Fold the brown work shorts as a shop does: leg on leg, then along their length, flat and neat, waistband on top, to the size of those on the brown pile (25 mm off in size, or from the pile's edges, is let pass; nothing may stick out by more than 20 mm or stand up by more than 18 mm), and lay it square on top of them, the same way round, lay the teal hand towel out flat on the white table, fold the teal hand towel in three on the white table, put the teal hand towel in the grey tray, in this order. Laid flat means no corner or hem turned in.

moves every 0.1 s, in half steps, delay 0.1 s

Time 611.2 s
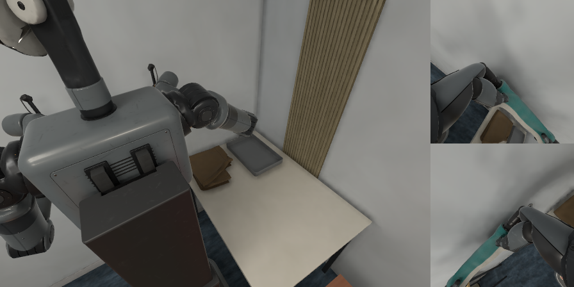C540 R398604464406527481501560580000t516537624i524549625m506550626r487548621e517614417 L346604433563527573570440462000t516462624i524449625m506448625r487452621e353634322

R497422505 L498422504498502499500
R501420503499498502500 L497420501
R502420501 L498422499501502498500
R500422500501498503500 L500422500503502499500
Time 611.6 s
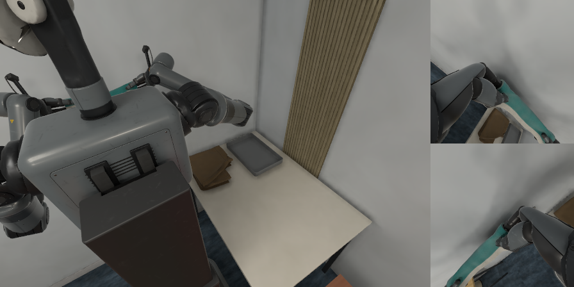C540 R398587465406526479500561579000t516537624i524549625m506550626r487548621e513607425 L345587434563527572570439462000t516462624i524449625m506448625r487452621e346628333

R500422500501498503500 L500422500503502499500
R499422502501496503500 L500422500503504499500e469460545
R500424500 L500424500e470456543
R500426500501498503500 L500426500503502499500e472454539
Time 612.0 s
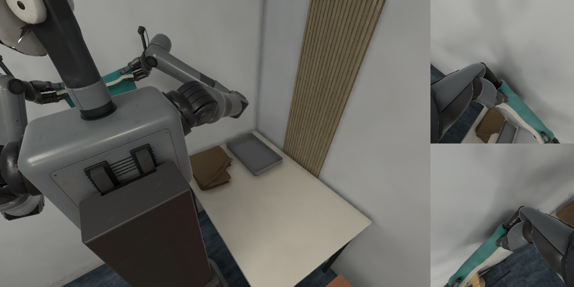C540 R398570465406525478497561579000t516537624i524549625m506550626r487548621e509601432 L346570434565525572568439459000t516462624i524449625m506448625r487452621e340620343

R500428500 L501430498e461450522
R501430498499498502500 L502434496503502499500e448442504
R502434496501498503500 L500436496e451440498
R501440498501498503500 L499440497501502498500e467448510
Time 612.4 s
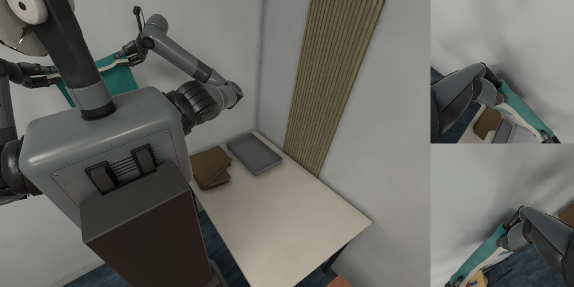C540 R398554465406524476495561579000t516537624i524549625m506550626r487548621e505593438 L346554434566524571567440458000t516462624i524449625m506448625r487452621e331608346

R501444498 L501446498e473452508
R503450499 L503452499503502499500e473456499
R503456499501498503500 L501456498e480462503
R501464498 L500464496
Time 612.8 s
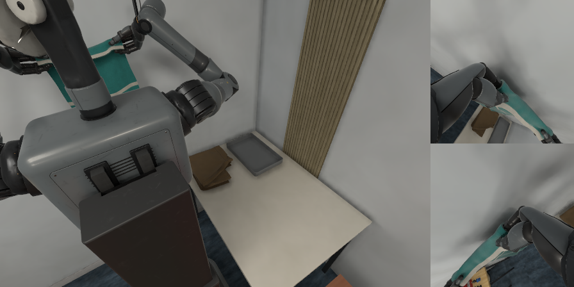C540 R398543464406522476494561579000t516537624i524549625m506550626r487548621e501587441 L346543433567523571566440456000t516462624i524449625m506448625r487452621e325598347

R501478498 L499478497
hold
hold
hold
